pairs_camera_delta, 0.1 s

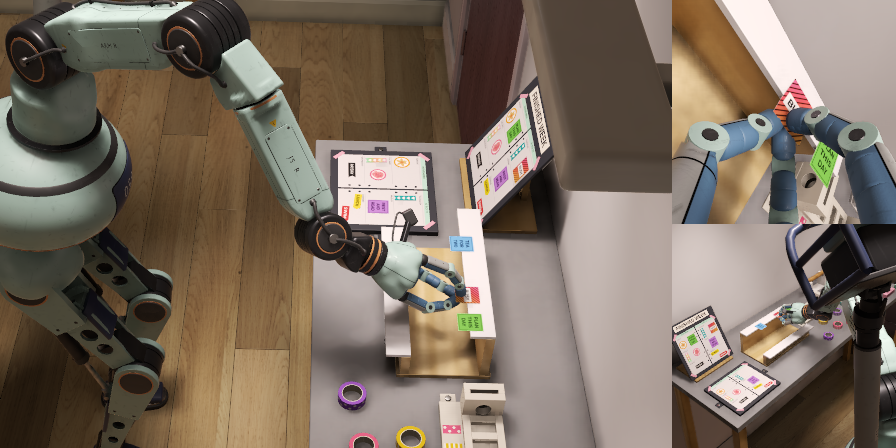R 191 114 1821, 84 39 38, 27 32 -91, 2, tips 0 -9 147, 9 5 147, -7 3 147. Base. Camera 1467, 4 -71 -70

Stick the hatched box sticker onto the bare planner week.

position x=+0 y=-3 z=-3 rotation rx=-0.1 ry=-0.4 rz=+0.4 grip=-2 thumb thumb_x=+0 thumb_y=+4 thumb_z=-2 index index_x=-7 index_y=-4 index_z=-3 middle middle_x=+4 middle_y=-2 middle_z=-3 | base forward=+0 left=+0 turn_left=+0.0
